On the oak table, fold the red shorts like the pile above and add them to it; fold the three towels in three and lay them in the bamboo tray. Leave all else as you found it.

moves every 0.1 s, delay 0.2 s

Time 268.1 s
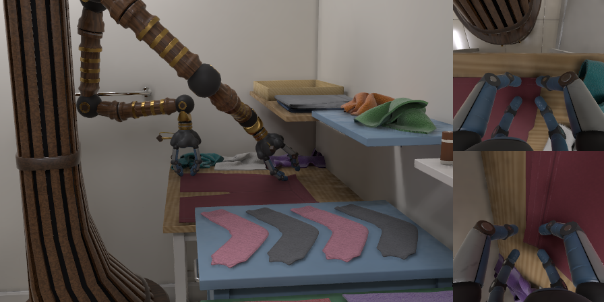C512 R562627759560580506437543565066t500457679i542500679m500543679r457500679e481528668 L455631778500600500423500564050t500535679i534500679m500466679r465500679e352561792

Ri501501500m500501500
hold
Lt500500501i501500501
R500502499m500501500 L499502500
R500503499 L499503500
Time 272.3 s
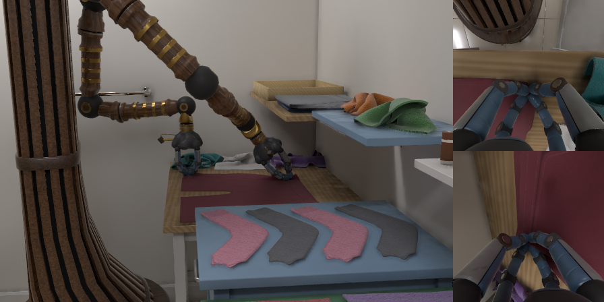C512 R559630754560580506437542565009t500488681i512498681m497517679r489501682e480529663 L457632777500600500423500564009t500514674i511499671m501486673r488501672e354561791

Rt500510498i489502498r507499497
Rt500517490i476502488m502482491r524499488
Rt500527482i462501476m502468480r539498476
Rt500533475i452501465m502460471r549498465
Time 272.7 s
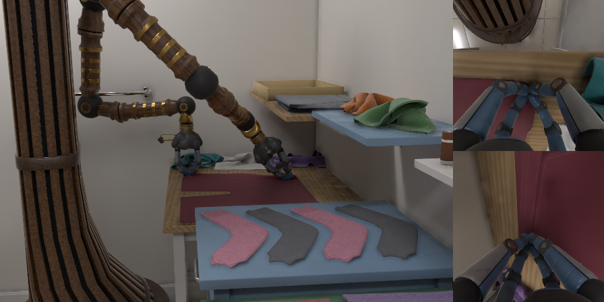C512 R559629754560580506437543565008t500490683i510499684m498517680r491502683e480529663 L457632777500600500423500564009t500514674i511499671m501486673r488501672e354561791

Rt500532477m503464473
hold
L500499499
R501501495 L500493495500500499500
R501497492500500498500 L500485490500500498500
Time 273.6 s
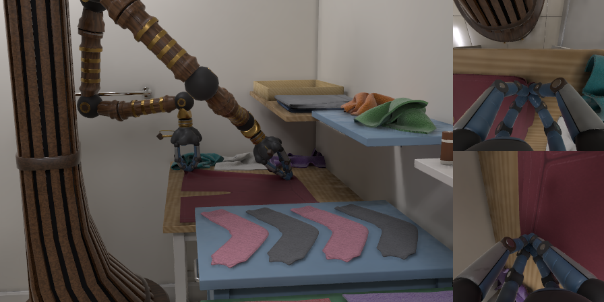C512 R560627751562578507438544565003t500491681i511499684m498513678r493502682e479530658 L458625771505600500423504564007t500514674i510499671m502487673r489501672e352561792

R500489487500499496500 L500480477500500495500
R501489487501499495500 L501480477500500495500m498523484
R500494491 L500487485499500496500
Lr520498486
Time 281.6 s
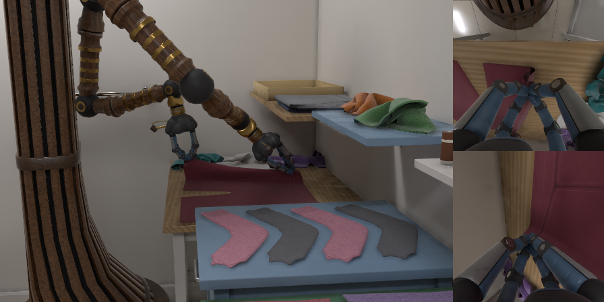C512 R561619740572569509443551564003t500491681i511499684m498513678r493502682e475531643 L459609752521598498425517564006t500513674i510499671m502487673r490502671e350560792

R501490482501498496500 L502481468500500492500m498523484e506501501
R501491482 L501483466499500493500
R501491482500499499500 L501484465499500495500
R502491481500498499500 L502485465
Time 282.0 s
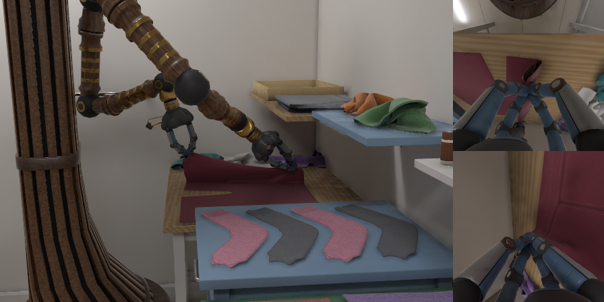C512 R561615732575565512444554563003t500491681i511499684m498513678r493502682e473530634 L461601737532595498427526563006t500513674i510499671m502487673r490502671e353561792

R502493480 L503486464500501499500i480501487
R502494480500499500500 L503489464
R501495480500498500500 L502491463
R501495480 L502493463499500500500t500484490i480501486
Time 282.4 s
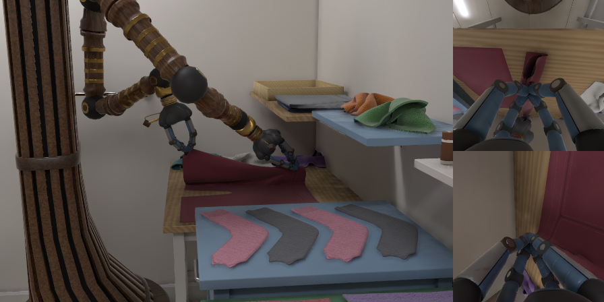C512 R562612723575564513443554562003t500491681i511499684m498513678r493502682e472527625 L462595721534594498428527564006t500513674i510499671m502487673r490502671e361562785

R501496480500498500500 L502495463
R501498481 L502498464m498524484r521498486
R501499480500499500500 L502500463
R501501480500498500500 L502502464r521498485
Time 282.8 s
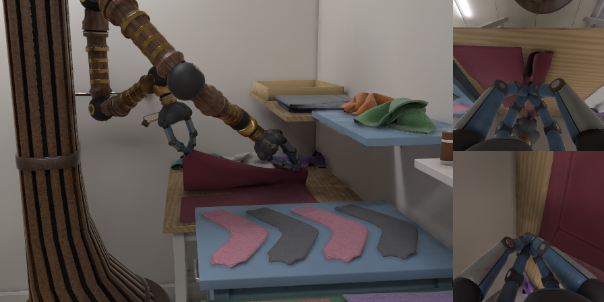C512 R563610714575564516441554560003t500491681i511499684m498513678r493502682e470524617 L463593705534594497428528564006t500513674i510498671m502487673r490502672e371562776

R502501480 L502504464t500483489i479501486
R501503481500498500500 L502507464
R500504482 L502509464i479501485
R501504481499499500500 L502510466m498525483r522498485
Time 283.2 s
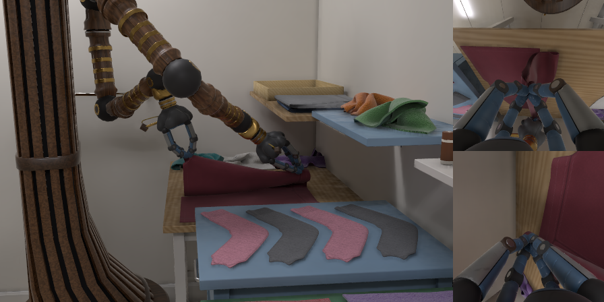C512 R564612706575564518440554559003t500491681i511499684m498513678r493502682e468522610 L465596688534594498428527564006t500513675i510499672m502488673r490502672e379561768

R501505481499498500500 L501512466
R501506481500498501500 L501514467i478501485
R501506483500499503500 L502515468r522498484
R501507483499499504500 L502516468499500501500
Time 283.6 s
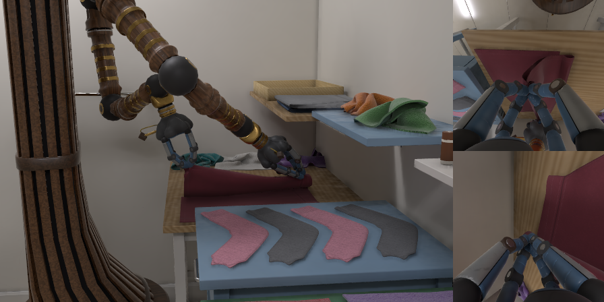C512 R565614697574565519438554557003t500491681i511499684m498513678r493502682e466520605 L466601673534594498428527563006t500513675i510499672m503488674r491502673e386559759

R501507484498498505500 L501517470499500502500m498525482
R501508485498498505500 L501518472499501502500t500482488
R502508485499499504500 L501518473499501503500e511491477
R501508486499499504500 L501518474499500503500
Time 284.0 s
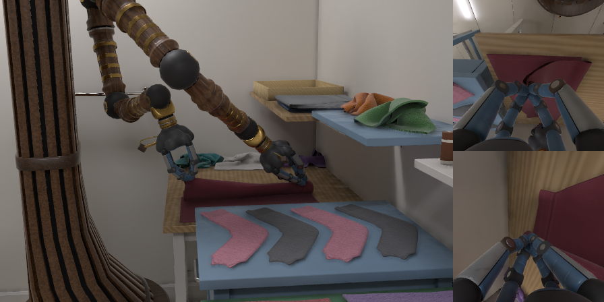C512 R565618690570569519434551555003t500491681i511499684m498513678r493502682e468516602 L467608661532595498427526563006t500513675i510499672m502488674r491503673e391557752

R500507487498499504500 L501518475499500502500
R500507488498499504500 L501518478499501502500
R501508490499499504500 L501517480499501503500
R501508490499499503500 L501517482
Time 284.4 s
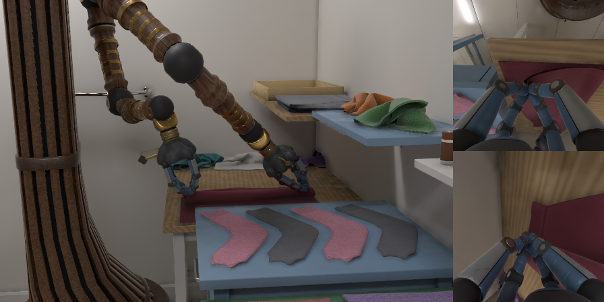C512 R566623684565574519430548553003t500491681i511499684m498513678r493502682e471510601 L468618648528596498426522564005t500513675i511499672m503488674r491503673e397551740

R500508491499499503500 L501516483499500502500
R499507492499499503500 L499516486
R500506494 L499515489
R500503497 L499510494500500501500
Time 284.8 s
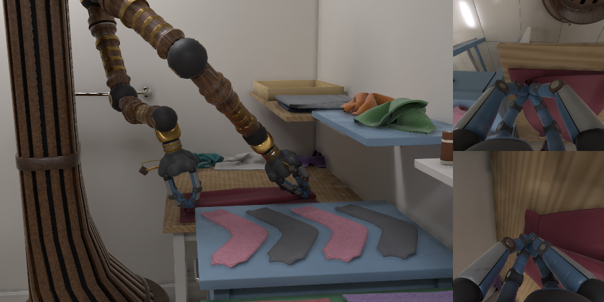C512 R566627679561577519427545551003t500491681i511499684m498513678r493502682e474507601 L469626640525597498425520564005t500513675i511499672m502488674r491503673e401547733

hold
hold
hold
hold
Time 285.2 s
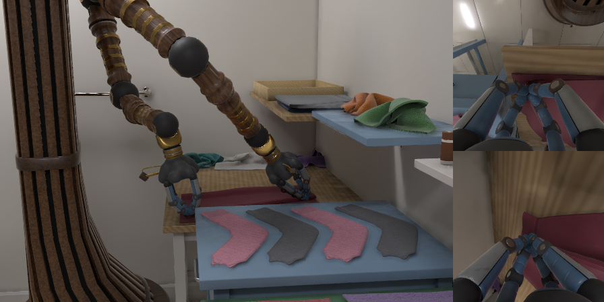C512 R566628678560577519427545551003t500491681i511499684m498513678r493502682e474507601 L469629639524597499425519564005t500513675i511499672m502488674r491503673e402545730

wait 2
R499500501
hold
R499499502
hold
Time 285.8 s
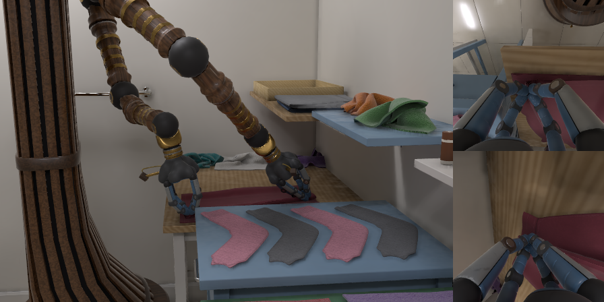C512 R566628678560577519427545551003t500491681i511499684m498513678r493502682e474508602 L469629639524597498425519564005t500513675i511499672m502488674r491503673e402545731

hold
R500495499t500531478i454501467m502465474r545498467 L497498499
R502492496t500516489i466501477m502476482r532498478 L496497497t500491493i487501491m498515489r512497491
R502491493t500495495i497501491m502502495r503498493 L495497495t500510500i509501501m498493500r490497501
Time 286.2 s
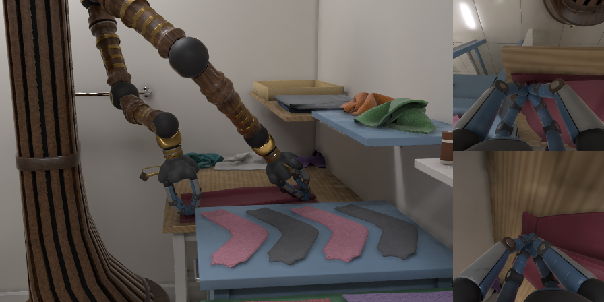C512 R566628679560577519427545551003t500491681i511499684m498513678r493502682e474507601 L469629639524597498425519564005t500513675i511499672m502488674r491503673e402545731

R502493490500500499500t500476498i524501495m502523501r472499496 L494497493t500519503i526501506m498475505r473497506
R502494487501500498500t500475499i529502497m502527502r468499498 L494496492t500526505i530501507m498472506r469498507
R501496485501500498500t500481500i531501497m502528504r467499499 L495494493t500520504m499477505
R500497485501500498500t500489500i516500500m501513502r483499500 L496491493t500509501i510500502m500490501r490500502
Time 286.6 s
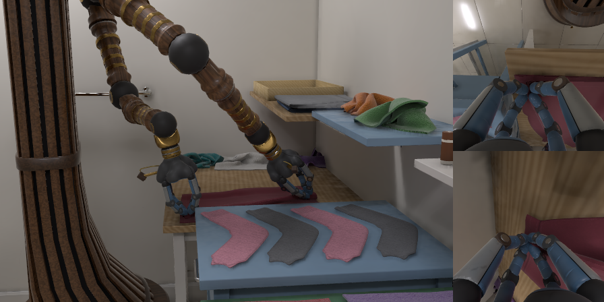C512 R568625675561577519427545551026t500477678i519500678m499523676r484501678e473505598 L467628636524597498425519564031t500526677i524500676m501475676r476500676e402544729

R500497484500500498500t500494500i505500500m500504501r494500500 L497487492m502493501
R498496484500500498500i499500501m500499500r499500500 L498483493m505492502
R497494484501500498500m500498500 L499481496m505493502
R493491487501500498500r501500500 L501478500
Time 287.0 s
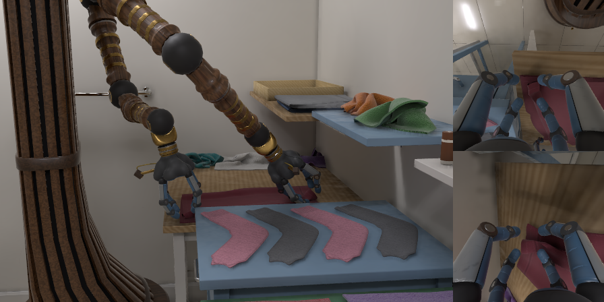C512 R568624668563575520428547552061t500461679i541500679m500541679r459500679e469505593 L466624633524597498425520563057t500540679i540500679m497463678r460500679e402543727

R488487490500500498500 L502477505m502496501
R483484494500500498500 L502479507m499501500
R481483496501500498500 L501483506m498503500
R487489498 L500490504
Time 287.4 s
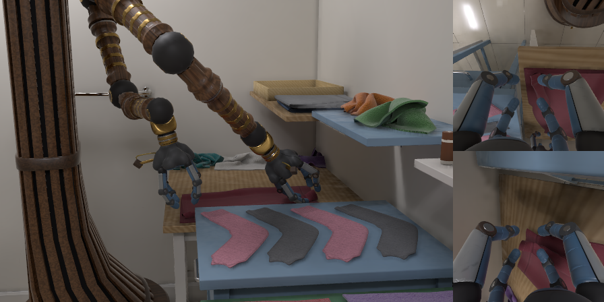C512 R565619662565573520430548552060t500460679i540500679m500540679r460500679e462503586 L467615633524597498425520564063t500540679i540500679m502457680r460500679e402544729

R495496499 L499496502
Lm500501499
hold
hold
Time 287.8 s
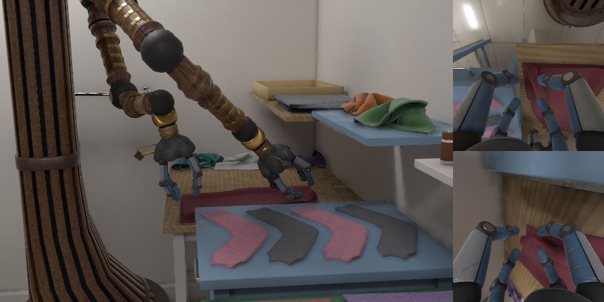C512 R560616661566572521430549552060t500460679i540500679m500540679r460500679e459503584 L467611635524597498425519564060t500540679i540500679m500460679r460500679e402545729

hold
hold
R499498500 L498499501
hold
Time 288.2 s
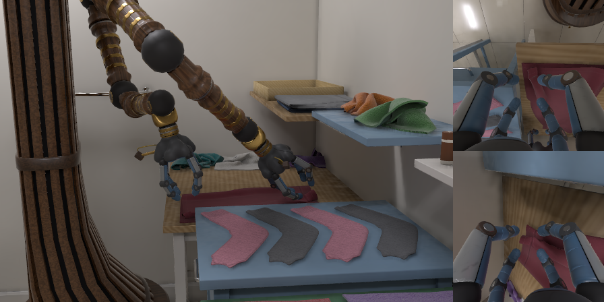C512 R560616661566572521430549552060t500460679i540500679m500540679r460500679e459503584 L467611635524597498425519564060t500540679i540500679m500461679r460500679e402544729

L499499501
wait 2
R499499510500501500500t500506500i495500500m500494500r505500500 L499501506495501500500t500495500i494500500m500505500r506500500
R500499521500502501500t500512500i489500500m500488500r511500500 L499504512490501500500t500489500i488500500m500510500r512500500
R502500536499503501500t500512500i488500500m500488500r512500500 L499508520489501501500t500488500i487500500m500511500r513500500
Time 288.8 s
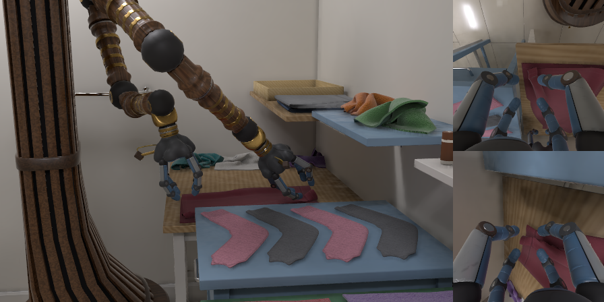C512 R561616661566572521430549553060t500460679i540500679m500540679r460500679e460503584 L467611635524597497425520564059t500540679i540500679m500461679r460500679e402546731

R504500547499503501500t500506500i489500500m500494500r511500500 L500511524489502501500t500488500i487500499m500512500r513500499
R505501552499503501500t500505500i495500500m500494500r506500500 L500514526488502500500t500488500i487500499m500512500r514500499
R505501551499503501500t500503499i497500499m500496499r503500499 L500515525488501500500t500488500i487500500m500512500r513500500
R505502543500503500500t500509497i490500495m500487495r510500495 L500515521489501501500t500489500i489500500m500513500r511500500
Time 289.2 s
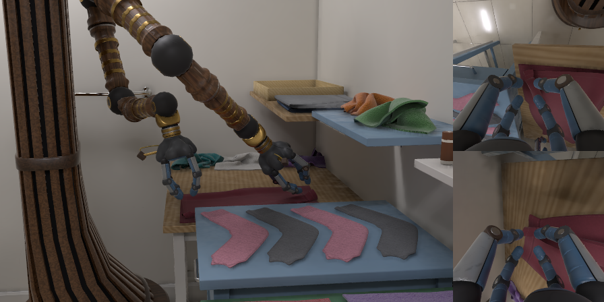C512 R562616678565573518432548555037t500472679i527500679m500529679r473500679e468508596 L467615643522596481426529561033t500525679i526500679m500473679r474500679e394554747

R506503532500503500500t500501500i499500500m500498500r501500500 L501514516490501501500t500494497i491500495m500510495r509500495
R507506521m500501501 L501513510494501500500t500498499i497500499m500502499r503500499
R508511514 L500513505t500498499i497500498m500504498r504500498
R508515509500500500500 L500514503499500500500t500490496i486500493m500515493r515500493
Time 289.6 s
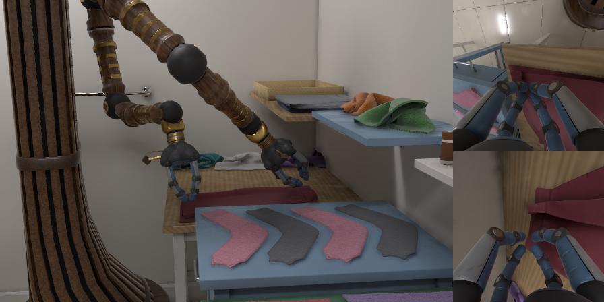C512 R566618695565574515433547558024t500478678i522500677m500521678r478500677e474513608 L468622651520592466427537557007t500513678i513500677m500487677r487500677e389558757

R507517507 L500513503t500481489i473500483m500527483r527500482
R505515506 L500510503t500502501i503500501m500498501r498500501
R504510504 L499506502t500501500i500500501m500501500r501500500
R501504499 L499502499t500502501i503500502m501498502r497500502
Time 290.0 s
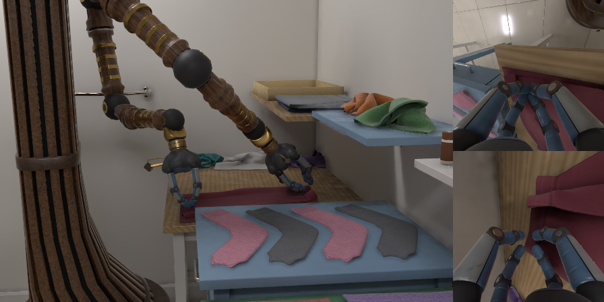C512 R569625698565575514433547558029t500476679i525500679m500524679r476500679e476517615 L468628652520591465427538557001t500511677i510500676m500490676r490500677e388558758

R500500495 L499500497t500498499i498500499m500501499r502500499
R500499490 L500499494t500493496i491500494m500509494r510500494
R501499485 L500499492t500488493i484500490m500516490r517500490
R501499481 L500499490t500490494i486500492m500514492r515500491
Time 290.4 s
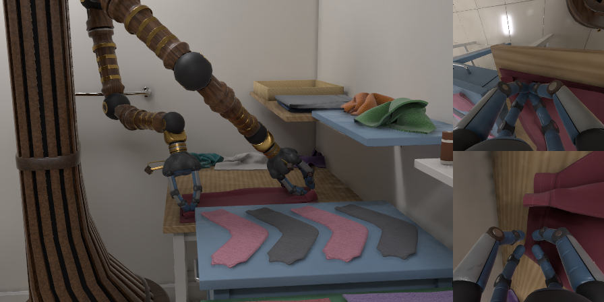C512 R571627697565574514433547558029t500476679i524500679m500524679r476500679e476517615 L468629651520591465427538557006t500513678i512500678m500487678r488500678e389558757

R501499478m501501500 L499499489t500490495i486500492m500514492
R502499475 L500499487
R502499473i501500501 L500499486t500491495i487500492
R502499472 L499499486t500492495i489500493m500511493r512500493
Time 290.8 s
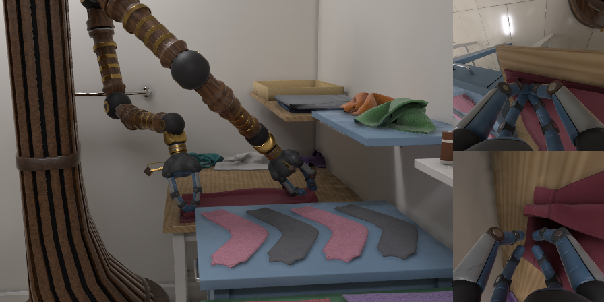C512 R571627688565574515433547558030t500476679i524500678m500525679r476500679e473515609 L469629646520591465427538557002t500511677i510500677m500489677r490500677e392557753

R501499473 L499498486t500493496i489500494m500511494
R502499473 L499499487t500495497i493500496m500508496r508500496
R502499475 L500499487i492500496r508500495
R502499478 L500499489
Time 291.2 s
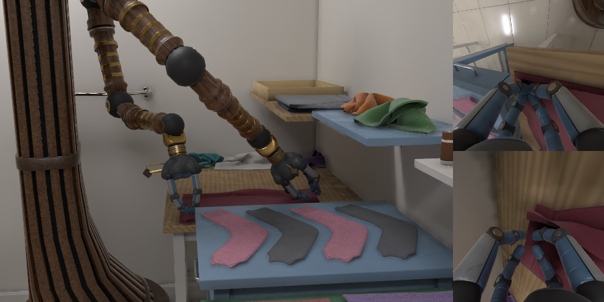C512 R572627676565574515433547558030t500476679i524500679m500525679r476500679e471513602 L469629639520591465427538557003t500511678i510500677m500489677r490500677e394555748

R501500480 L498499491i492500496r508500495
R501499484i502499501 L498499493
R499498488 L498497495m500508496
R494493491m502500500 L497491498t500495497i493500496r508500496
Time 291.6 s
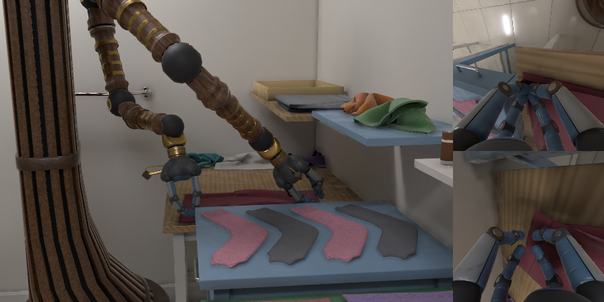C512 R573628667565574515433547558030t500476679i524500679m499525679r476500679e469510598 L469629634520591465427538557003t500511678i511500677m500488677r490500677e396553745

R487488492 L496484499
R479481494i501500500 L495475499
R474477494i500501499m499500500 L495471499t500501501i502500501m500499501r498500501
R477479495 L496473499
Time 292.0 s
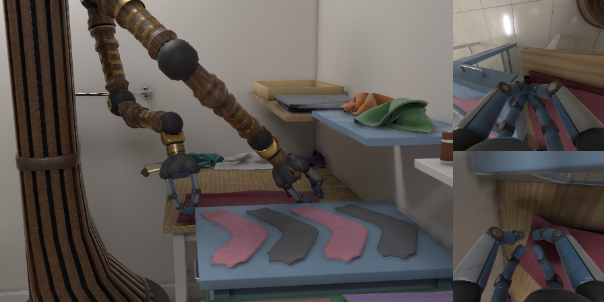C512 R570624662565574514433547558030t500476679i525499680m501525679r476500679e465507592 L468624633520591465427538557004t500512678i511500677m500488677r490500677e396554745

R482485498 L497480500i502500501r498500501
R491492500 L499489500
R497497501
hold
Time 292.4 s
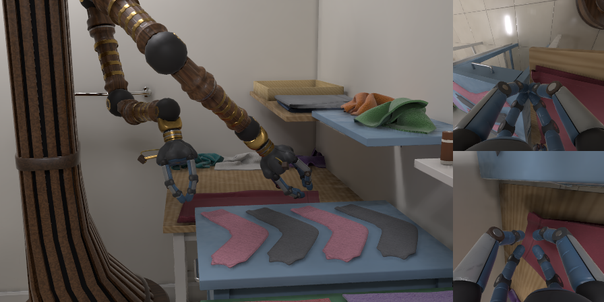C512 R561616660565574514434547558030t500476679i525500679m500525679r476500679e460504585 L467614633520591465427538557007t500513679i513500678m500487679r487500679e396554745

hold
R497497499502503502500 L499497506501502500500
R494494498503505503500 L500495513501505499500
R492491496503506504500 L502492521501506499500
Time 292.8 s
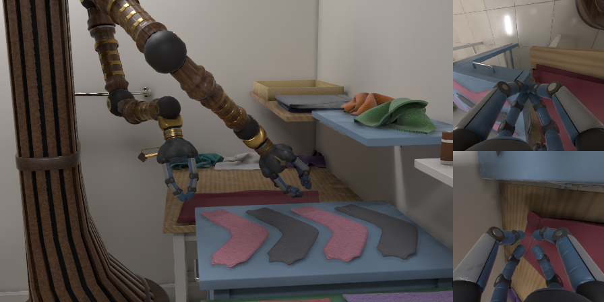C512 R561617660565575514433547558030t500476679i525500679m500525679r476500679e461503585 L467614633520591465427538557007t500513679i513500678m500487679r487500679e396554746

R489489495503507505500 L503490529501505500500
R486488493503507505500 L505488536501505500500
R483487492503506504500 L506487540501506500500
R483487492503506504500 L506486543501506500500
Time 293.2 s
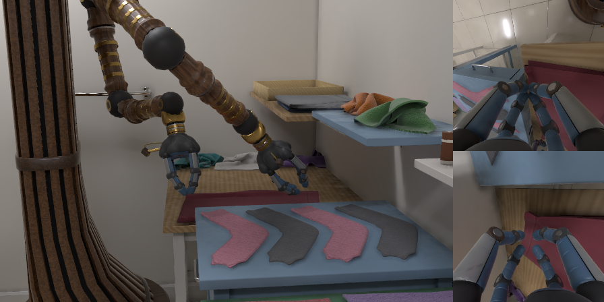C512 R557613658561578512437539567030t500476679i525500679m500525679r476500679e459500582 L468610643518592465432538563007t500513679i513500678m500487679r487500679e393556753

R483487491504506505500 L507486544501505499500
R483489493504506505500 L509487544502505499500
R484491493503506505500 L510489542502506500500
R486494495502508506500 L511492536502506500500
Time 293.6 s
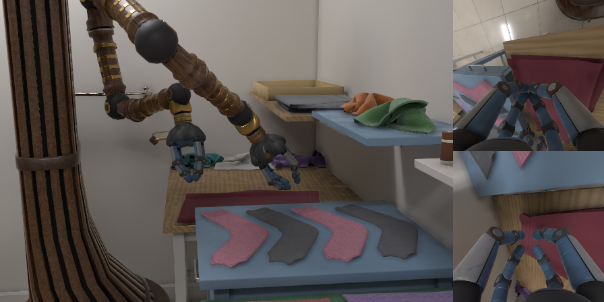C512 R550608655558581511441532574030t500476679i525500679m500525679r476500679e456496577 L471605659516592464438538569007t500513679i513500678m500487679r487500679e389559760

R486495495500510507500 L512495530502505500500
R485496496500511508500 L514498526501506500500
R484496495500511509500 L516499523501507499500
R483496495500511509500 L521500522501507498500
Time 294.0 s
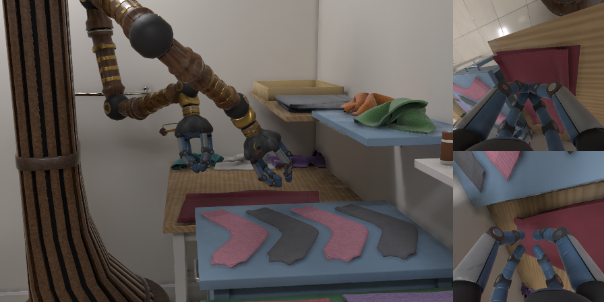C512 R543606651551586506449524583030t500476679i525500679m500525679r476500679e454493575 L477601676513593465445536575007t500513679i513500678m500487679r487500679e388560765

R483495495500511508500 L525500521501506499500
R483496495500511509500 L528501521502506499500
R483497495500511509500 L529501521502507498500e518495492
R484497496500511509500 L531501521501507498500
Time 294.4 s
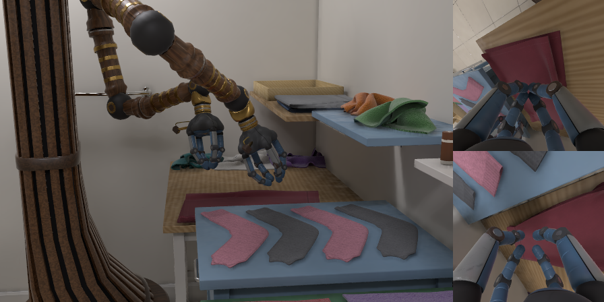C512 R536604649540592499462518591030t500476679i525500679m500525679r476500679e454491574 L487602686511593465454536581007t500513679i513500678m500487679r487500679e394558765

R485496496500511508500 L531500519501506498500
R485496496499511508500 L532500519501506498500
R485497497499511509500 L531501517501507499500
R488498497500511509500 L529501516501507498500
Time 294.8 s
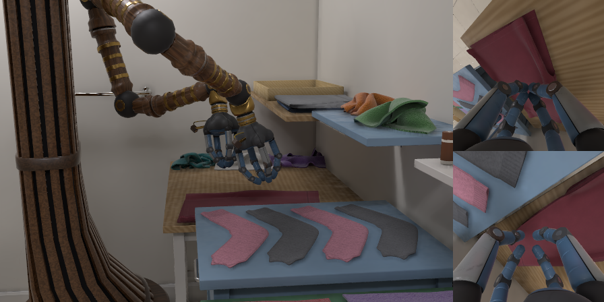C512 R529604647529596494474514595030t500476679i525500679m500525679r476500679e455491574 L499603693510593465462536585007t500513679i513500678m500487679r487500679e400557763

R490498497500511509500 L526500514501506498500
R490498498500511509500 L521500511502506498500
R492498499500511508500 L518500510502506498500
R494498499500511508500 L512500507501506498500
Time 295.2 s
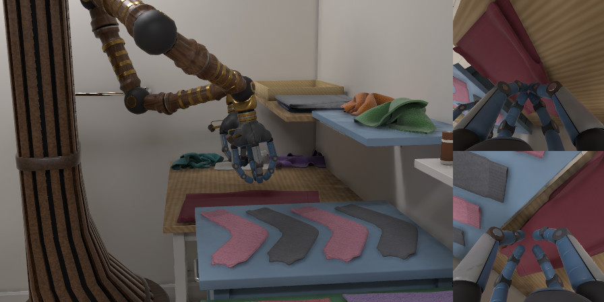C512 R524603645515598491489511599030t500476679i525500679m500525679r476500679e456492575 L513604700507593465472535589007t500513679i513500678m500487679r487500679e410553761

R497499499500510508500 L507499504501506498500
R498499500500506505500 L503499502
L500499501500501499500
hold
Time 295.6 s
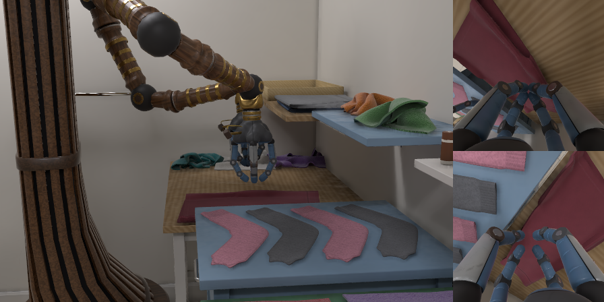C512 R521603644500599490505510599030t500476679i525500679m500525679r476500679e458493578 L519604703506594467483534592007t500513679i513500678m500487679r487500679e417550761

R499498501500500500500
L499499501500500500500
hold
Lt500495499i502499503m500498502r498500502
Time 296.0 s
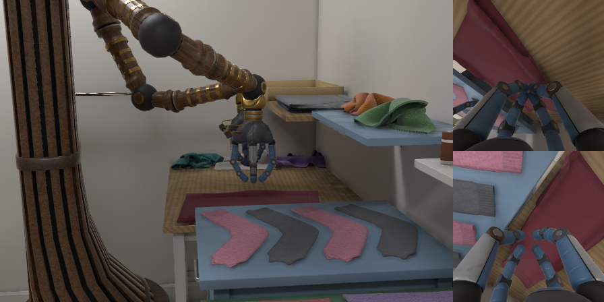C512 R521603644499599490505510599030t500476679i525500679m500525679r476500679e459493578 L519604703506594466483534592007t500513679i513500678m500487679r487500679e416550761

Lt500480494i507498506m499493505r492498506
Lt500467487i514496509m499486509r490497507
Lt500467484i510496506m499490507r489498506
Lt500477486
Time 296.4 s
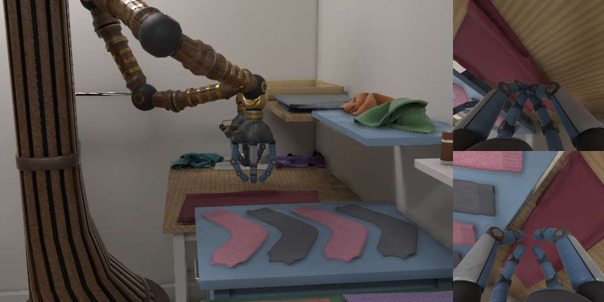C512 R521603644499599490505510599030t500476679i525500679m500525679r476500679e459493578 L519604703506594466483534592000t500502677i518498683m500482682r482499683e417550761

Li506498502m500499501r496499502
Lt500497498m500497501r495499502
Lt500501500i500501497m500504497r498500499
Lt500505504i496503484m500505482r502502484
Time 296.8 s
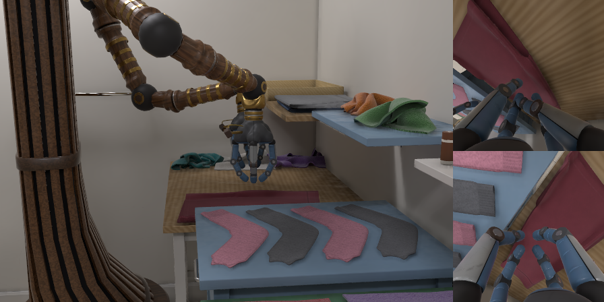C512 R521603644499599490505510599030t500476679i525500679m500525679r476500679e459493578 L519604703506594466483534592000t500477665i529495689m499469689r473497688e417550761

Lt500517511i495505460m501502460r501503461
Lt500516510i507504451m501497449r492503451
Lt500517510i513502462m501497457r488502462
Lt500510506m500498478
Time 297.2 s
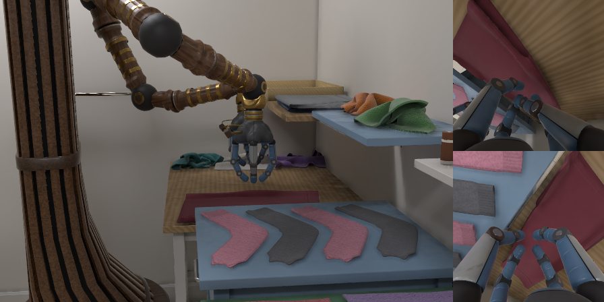C512 R521603644499599490505510599030t500476679i525500679m500525679r476500679e459493578 L519604703506594466483534592000t500477664i520499661m499465671r478499661e417550761

Lt500508504m500494497r495500494
Li503500498m500497497r498500498
Lt500510504m500506502
Lt500512504m500506502
